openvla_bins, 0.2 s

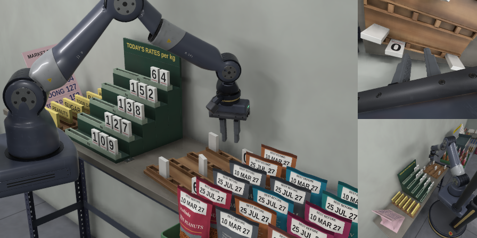R 154 55 1617, 8 89 45, -93 -9 35, 27. Base. Camera 762, -2 -93 -37

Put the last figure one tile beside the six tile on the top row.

136 132 118 122 97 115 62 128 128 128
